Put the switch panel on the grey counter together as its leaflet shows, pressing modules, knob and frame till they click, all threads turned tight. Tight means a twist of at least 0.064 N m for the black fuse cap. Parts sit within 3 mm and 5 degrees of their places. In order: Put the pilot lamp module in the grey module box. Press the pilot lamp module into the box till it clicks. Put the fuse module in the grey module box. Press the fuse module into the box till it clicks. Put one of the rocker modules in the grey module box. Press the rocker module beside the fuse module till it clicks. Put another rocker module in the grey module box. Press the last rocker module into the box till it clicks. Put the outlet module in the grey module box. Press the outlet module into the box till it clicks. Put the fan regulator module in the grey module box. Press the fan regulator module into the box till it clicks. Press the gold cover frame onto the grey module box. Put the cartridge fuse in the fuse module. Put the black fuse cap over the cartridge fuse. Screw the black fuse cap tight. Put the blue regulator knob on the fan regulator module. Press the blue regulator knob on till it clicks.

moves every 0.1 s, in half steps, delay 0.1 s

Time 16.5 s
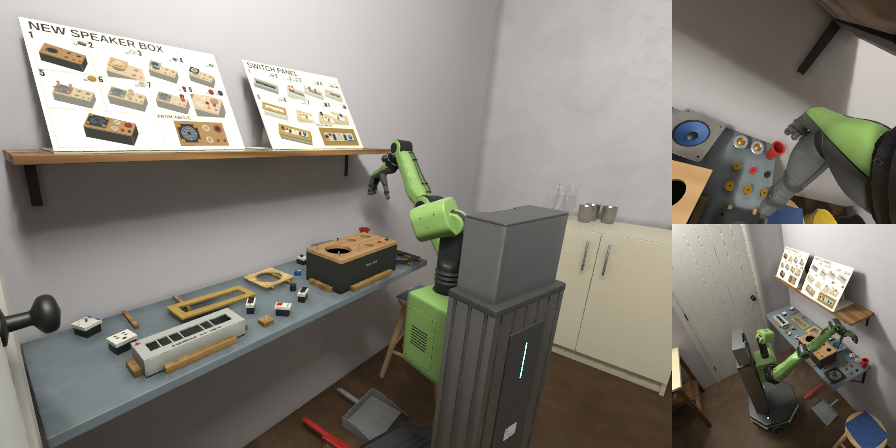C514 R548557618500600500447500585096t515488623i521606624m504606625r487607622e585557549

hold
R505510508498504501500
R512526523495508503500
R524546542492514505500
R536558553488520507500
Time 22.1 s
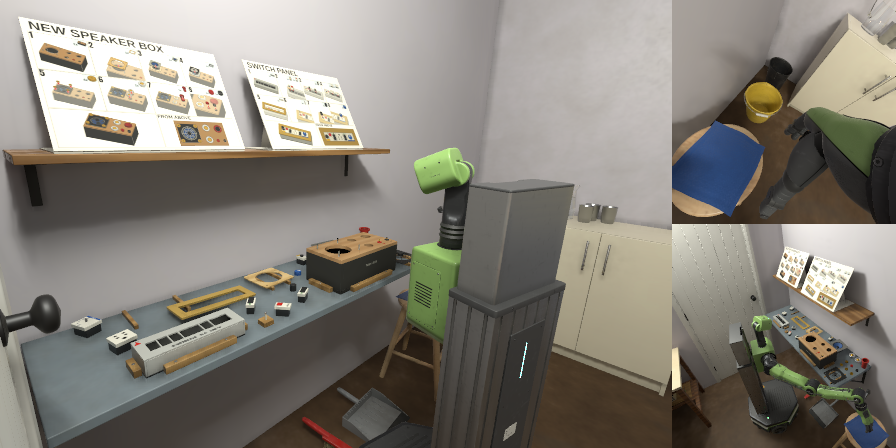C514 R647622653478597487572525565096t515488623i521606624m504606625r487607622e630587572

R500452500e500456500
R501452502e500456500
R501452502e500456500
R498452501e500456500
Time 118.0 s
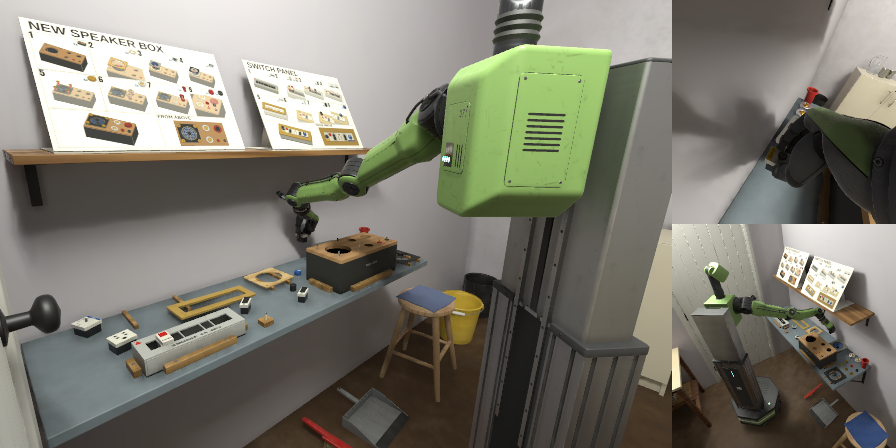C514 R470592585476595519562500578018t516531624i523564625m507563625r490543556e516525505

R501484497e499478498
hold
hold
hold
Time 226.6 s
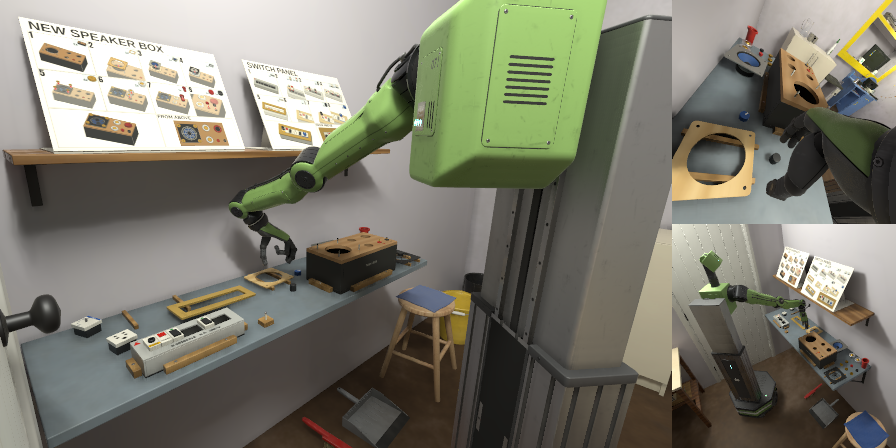C514 R453597522500600500591501541061t515509624i523585625m506585625r490540566e484519471

B549500500
B544500500
B531500501
B514500501
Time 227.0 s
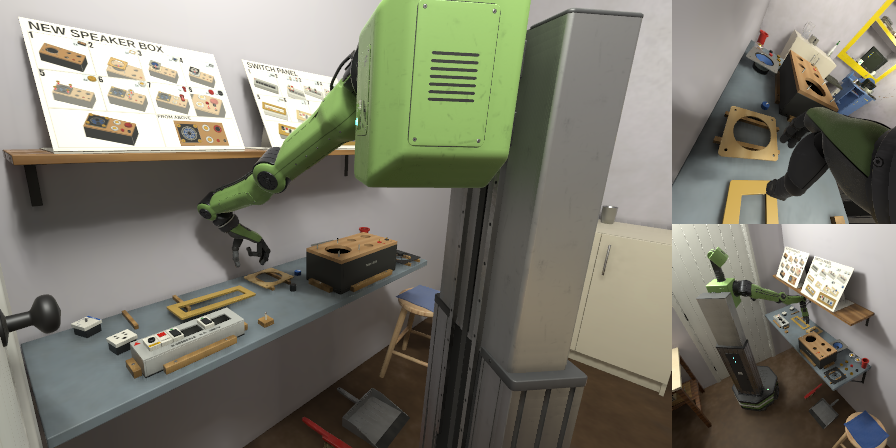C514 R430599519501600500591499542061t515509624i523585625m506585625r490540566e462519469

B502500506
B499500518
B499500533
R492500494 B500500547
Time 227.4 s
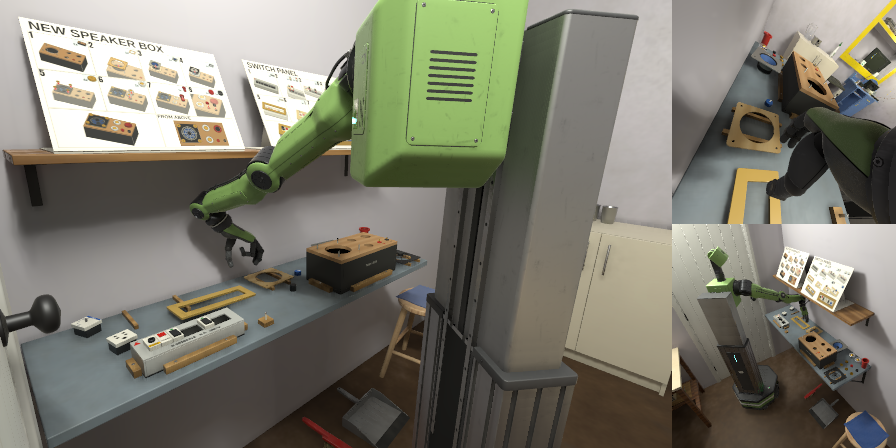C514 R427598516500600500589500545061t515509624i523585625m506585625r490540566e460519467

B500500557
R497500496 B500500566
B500500571
R501498498 B500500573
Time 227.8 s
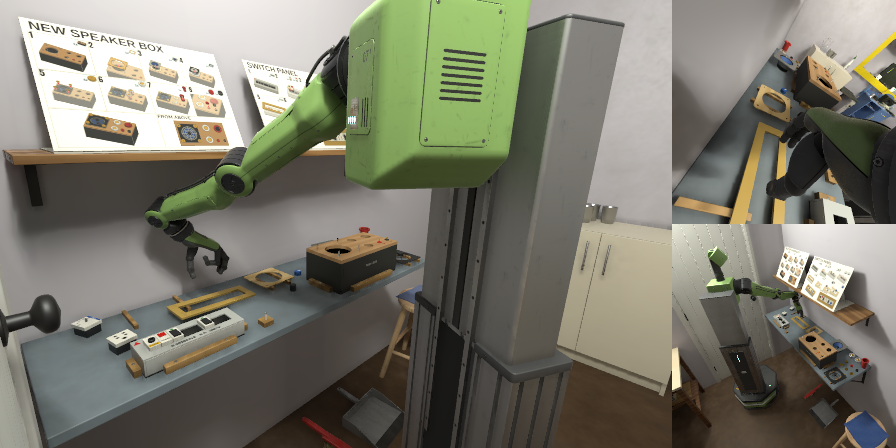C514 R404598493500600500580500560061t515509624i523585625m506585625r490540566e447519453

B500500573
B500500571
B500500565
B500500556
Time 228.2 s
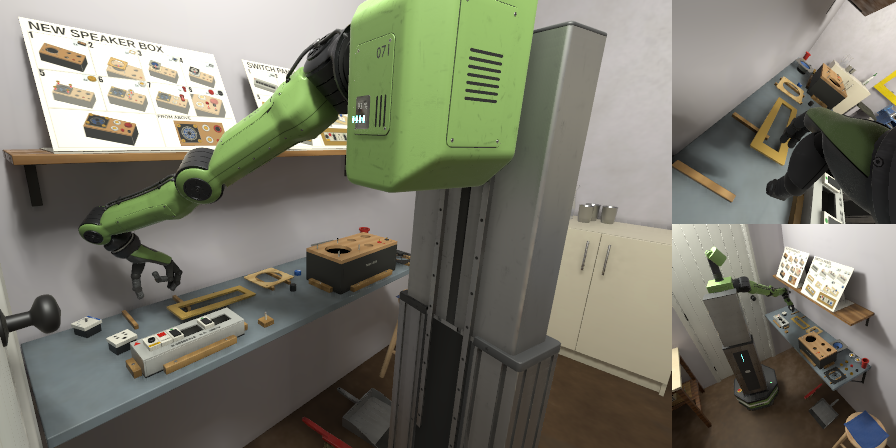C514 R381598457500600500563500577061t515509624i523585625m506585625r490540566e432519426

B500500545
R502500503 B500500531
B500500517
R501500504
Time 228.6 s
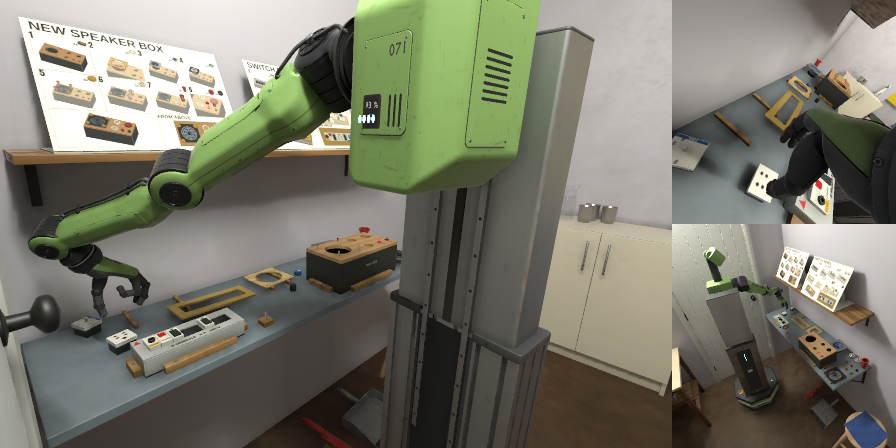C514 R375598441500600500555500583061t515509624i523585625m506585625r490540566e428519415

R501500504
hold
hold
hold
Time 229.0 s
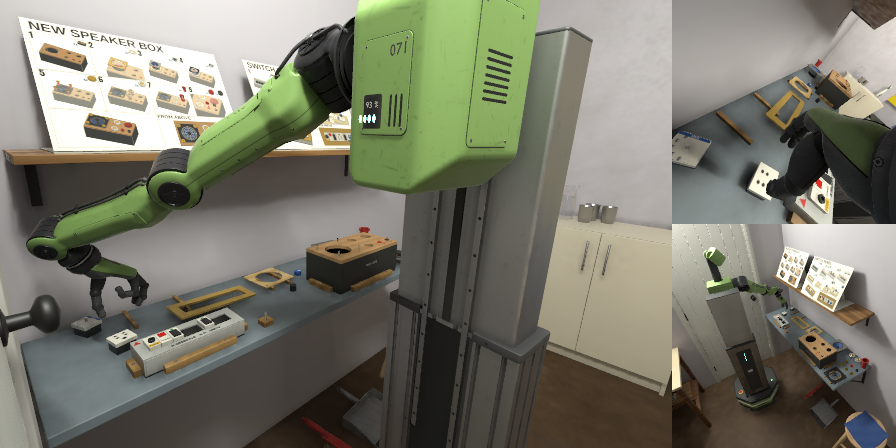C514 R375598442500600500555500583061t515509624i523585625m506585625r490540566e428519415

R504510488500498500500
R508518480
R506514484500498500500
hold
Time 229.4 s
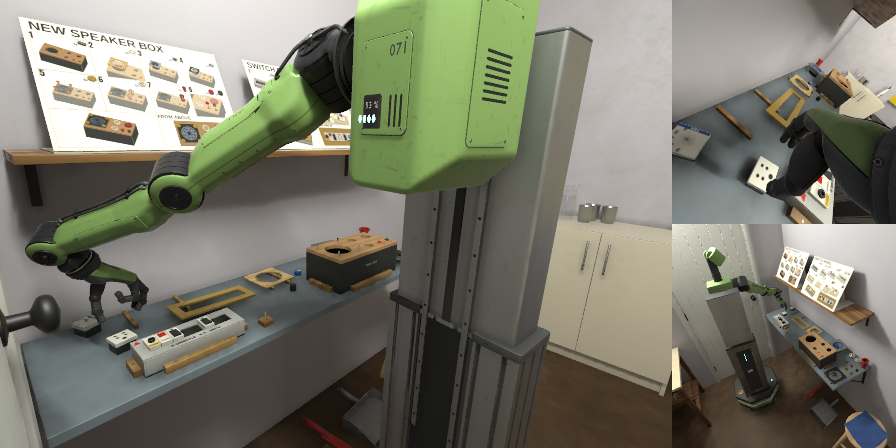C514 R376601439500600500554500584061t515509624i523585625m506585625r490540566e429521414

R502500499
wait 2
R499508498e500510500
R499524498e500526500
R500542500e500538500
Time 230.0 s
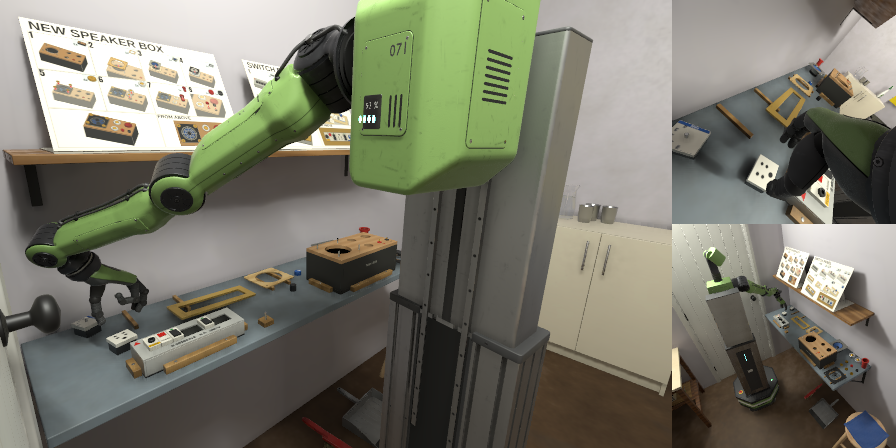C514 R376602439500600500554500584061t515509624i523585625m506585625r490540566e429523414

R500550500e499544498
R500552500e499544498
R497546499e500544500
R499536498e501546502
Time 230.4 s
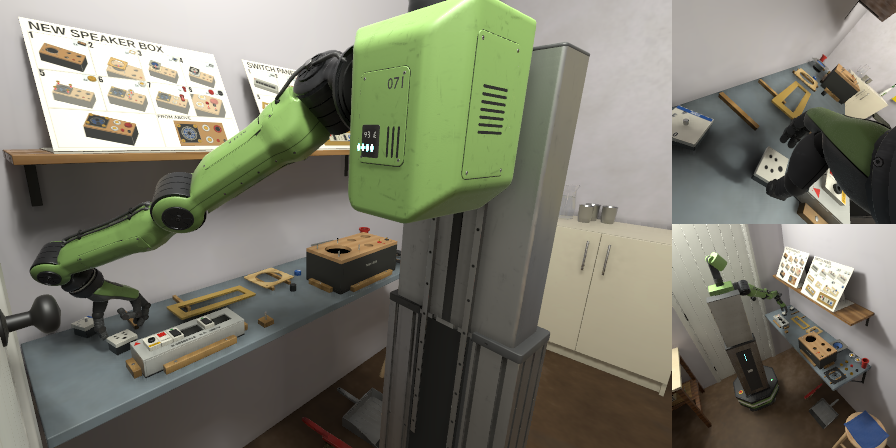C514 R376613439500600500554500584061t515509624i523585625m506585625r490540566e429533414

R500518500e501528502
hold
hold
hold
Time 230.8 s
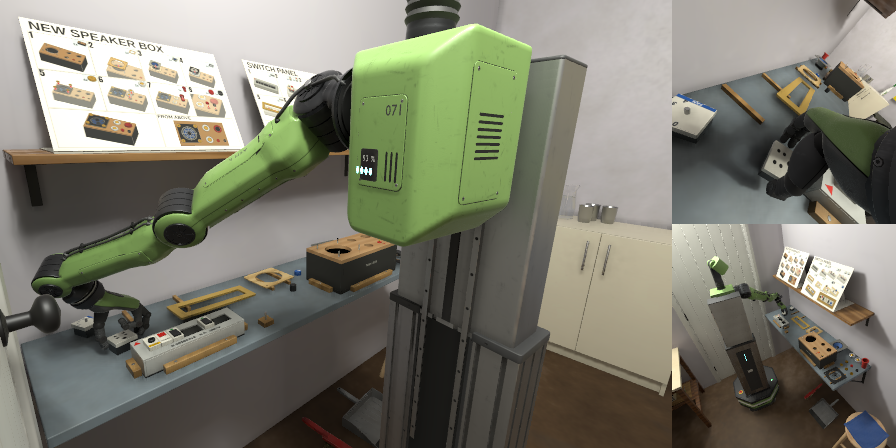C514 R376616439501600500554500584061t515509624i523585625m506585625r490540566e429537414

hold
Rt500501500i500498500m500498500
Rt500510500i500490500m500490500
Rt500512500i500488500m500488500
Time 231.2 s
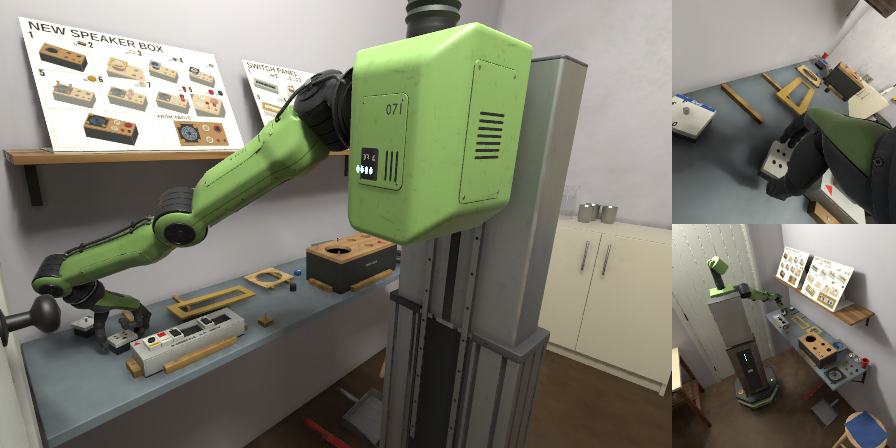C514 R376616439501600500554500584055t515511625i523581625m506581625r490540566e429536414

Rt500502500i500499500m500499500
Rt501514498i500495499m500495499r500500498
Rt502532492i499486497m500487496r500500497
Rt504544483i498477494m499478492r500500497
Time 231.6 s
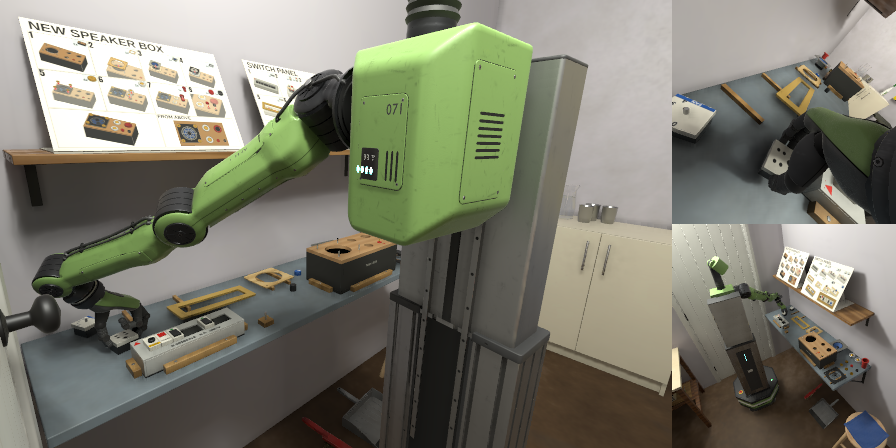C514 R376616439500600500554500584045t515517624i524577625m506578625r490540565e429537414

Rt504541485i498478495r500500497
Rt504541484i498476494m499476492r500500497
Rt504539486i498477495m500478493r500500497
Rt503535489i498480496m500481495r500501497
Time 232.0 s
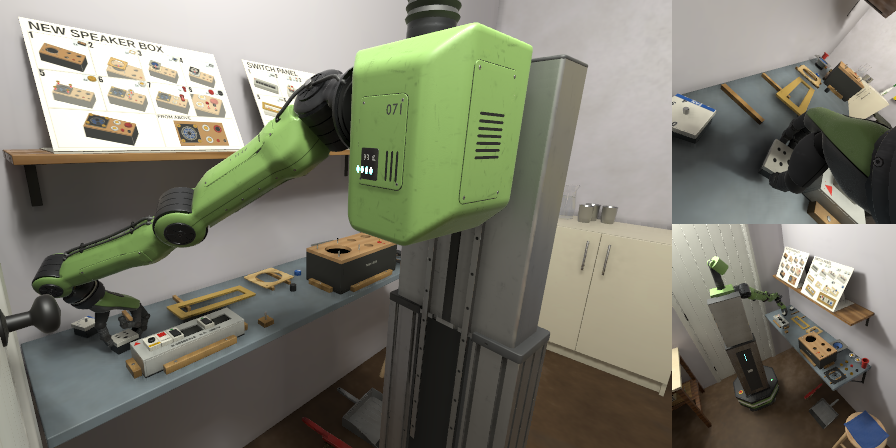C514 R376617439501600500554500584043t515519624i524576625m506576625r490540560e429537414

Rt502531491i498483497m500484496r500501497
Rt502526494i499486498m500487497r500501497
Rt501521495i499488498m500489497r500501498
R499498498t501518496i499490498m500490497
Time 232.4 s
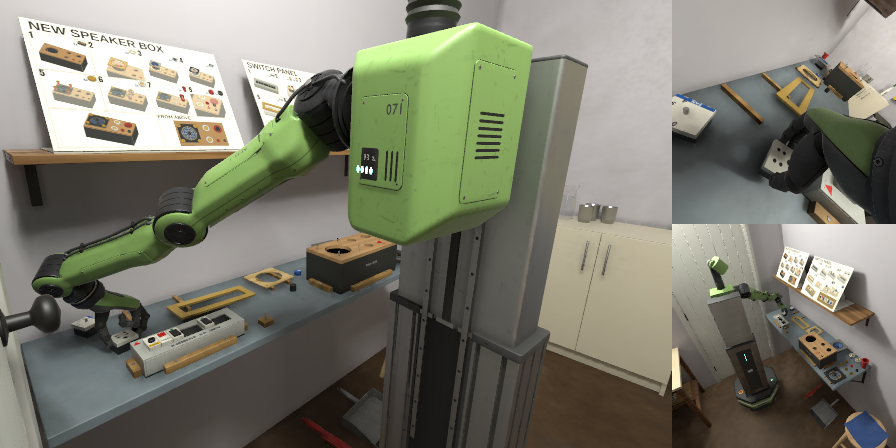C514 R376616439501600500554500584044t515518624i524577625m506577625r490542557e429537414

Rt501517497r500501499
Rt501520496i499489498m499489497r500501499
Rt502527493i499486497m499487496
Rt503532491i499485497m500485496
R500498500t503533491i499484497m500484496
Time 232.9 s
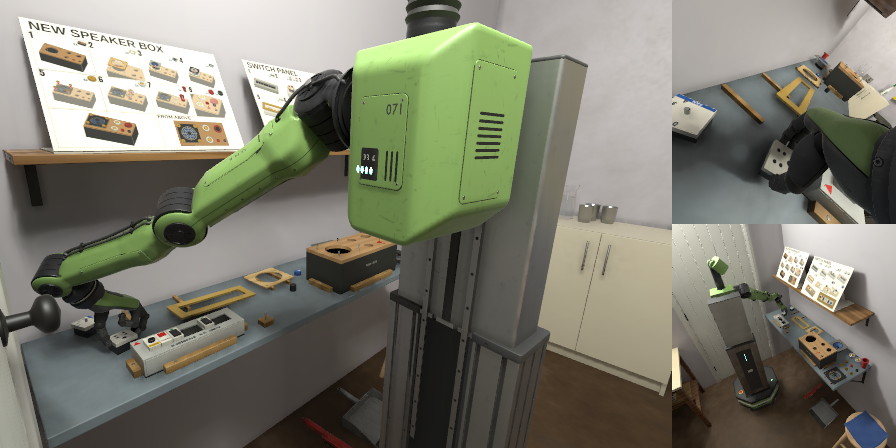C514 R376616439500600500554500584044t515517624i523576625m506576625r490543556e429536414

R500488500e500490500
R500472500t502532491e500474500
R502458499t502530492i498485497m499485496e501462502
R503448501t502528493i498486498m499487496e501456502
